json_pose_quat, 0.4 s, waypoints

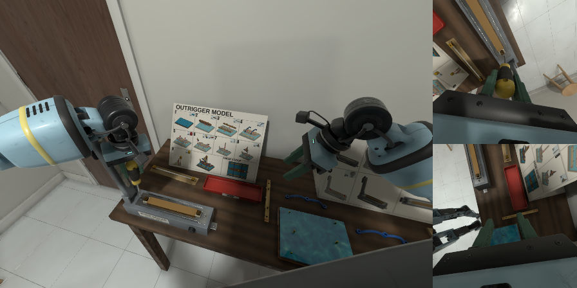R 390 -275 270, 22 41 -89, 89 -46 0, 50. L 498 173 227, 7 14 -99, -38 92 11, 33. Base. Head -10 41. Camera 108 -15 642, 74 -14 -66, -18 -98 0
{"right": {"position": [0.390, -0.275, 0.270], "rotation": [0.122, -0.831, -0.503, -0.206], "gripper": 0.050}, "left": {"position": [0.498, 0.173, 0.227], "rotation": [0.046, -0.189, 0.979, 0.064], "gripper": 0.033}, "base": [0.000, 0.000, 0.000], "head": [-0.182, 0.715]}

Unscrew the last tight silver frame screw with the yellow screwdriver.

{"right": {"position": [0.391, -0.275, 0.270]}, "left": {"position": [0.497, 0.176, 0.225], "rotation": [0.072, -0.598, 0.798, 0.037], "gripper": 0.000}}
